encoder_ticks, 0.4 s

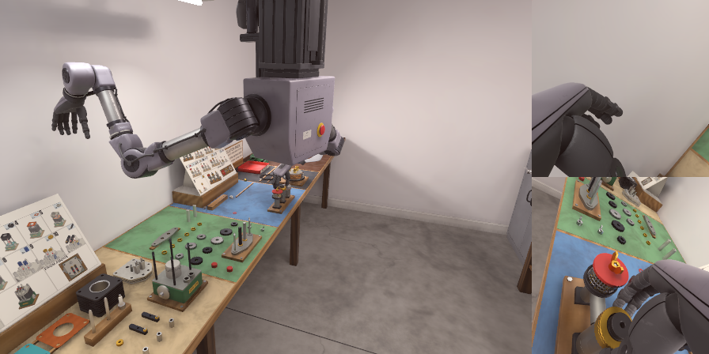R joints -1 49 78 87 -78 -90, 364 -498 926, 1 -1 -100, 28 96 0, 45, tips 15 16 125, 23 77 126, 5 76 126, -11 40 65, -27 37 59. L joints 56 26 95 27 -114 3, 593 424 1370, 0 0 -100, -100 0 0, 96, tips 15 12 123, 26 -105 124, 5 -106 125, -16 -106 122, -40 -102 103. Torso joints 789. Base. Camera -589 918 1618, 56 -75 -35, -80 -60 0
2034,2608,2940,3043,1160,1025,45,15,16,125,23,77,126,5,76,126,-11,40,65,-27,37,59,2689,2349,3134,2360,749,2078,96,15,12,123,26,-105,124,5,-106,125,-16,-106,122,-40,-102,103,789,0,0,2048

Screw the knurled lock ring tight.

2044,2604,2931,3040,1142,1021,28,16,23,124,22,71,126,5,70,124,-11,40,65,-27,38,59,2689,2350,3134,2361,749,2079,96,15,12,123,26,-105,124,5,-106,125,-16,-106,122,-40,-102,103,789,0,0,2048
